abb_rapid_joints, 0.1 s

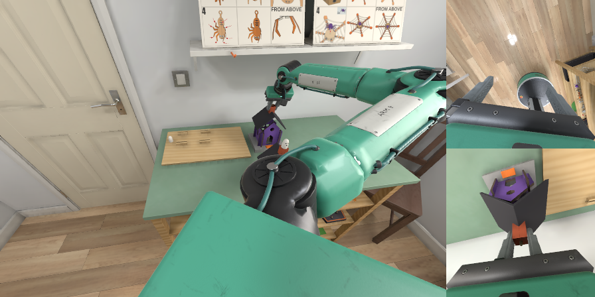R joints 70 129 -81 97 -90 60 -148, 198 -858 228, 22 -35 -91, 87 50 2, 25. L joints 113 54 -100 94 -76 98 -140, 598 343 321, 0 0 -100, 0 -100 0, 110. Torso joints 641. Base. Head -64 41. Camera 89 -77 619, 33 -68 -66, -90 -44 0
T_ROB_R: MoveAbsJ [70.0,129.0,-80.6,96.8,-90.0,60.5,-147.9], vmax, fine, tool0;
T_ROB_R: g_MoveTo 25.4;
T_ROB_L: MoveAbsJ [112.7,54.2,-99.7,94.0,-76.1,97.9,-140.3], vmax, fine, tool0;
T_ROB_L: g_MoveTo 110.0;
Set_torso [640.6];
Set_base [0.0,0.0,0.0];
Set_head [-64.2,41.3];

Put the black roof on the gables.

T_ROB_R: MoveAbsJ [71.3,129.0,-84.2,96.7,-90.5,57.5,-152.5], vmax, fine, tool0;
T_ROB_R: g_MoveTo 9.6;
T_ROB_L: MoveAbsJ [112.6,54.2,-99.7,94.0,-76.2,97.8,-140.3], vmax, fine, tool0;
Set_torso [641.8];
